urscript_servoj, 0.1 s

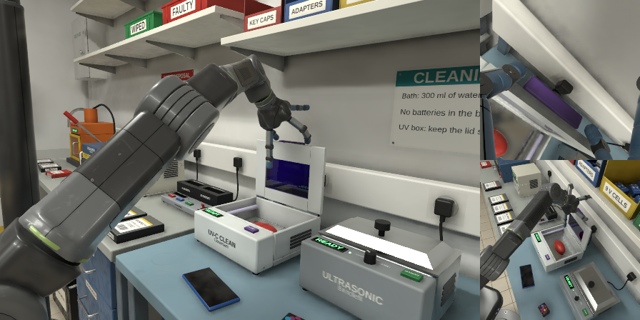R joints -39 46 59 47 114 -63 -52, 411 649 298, 51 52 -69, 71 -71 0, 101, tips 0 -61 147, 114 0 130, 0 57 147, -115 0 129. Camera 317 -290 385, -6 98 -17, 100 7 2
servoj([-0.6828, 0.7990, 1.0300, 0.8181, 1.9934, -1.1054, -0.9150])
rq_move(83)
set_thumb([0.000, -0.061, 0.147])
set_index([0.114, 0.000, 0.130])
set_middle([0.000, 0.057, 0.147])
set_ring([-0.115, 0.000, 0.129])

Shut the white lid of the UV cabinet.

servoj([-0.6742, 0.8049, 1.0231, 0.8446, 1.9829, -1.0782, -0.8961])
rq_move(88)
set_thumb([0.000, -0.061, 0.146])
set_index([0.114, 0.000, 0.129])
set_middle([0.000, 0.058, 0.147])
set_ring([-0.114, 0.000, 0.129])
